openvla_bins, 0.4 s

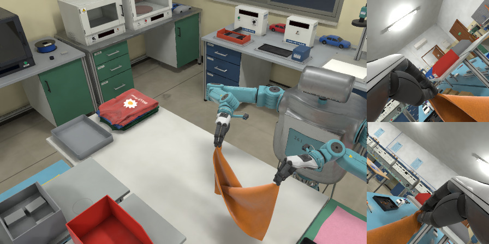R 145 89 1228, -22 97 -8, -29 -15 -95, 0, tips 16 40 125, 20 54 125, 5 54 126. L 330 204 1064, -61 76 23, 69 36 62, 0, tips 12 -46 122, 21 -46 124, 3 -48 125. Base. Camera 1204, -4 -80 -60

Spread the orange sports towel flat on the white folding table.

122 81 113 108 121 132 0 128 128 128 128 128 128 128 128 128 131 83 110 120 114 143 0 128 128 128 128 128 128 128 128 128 128 128 128
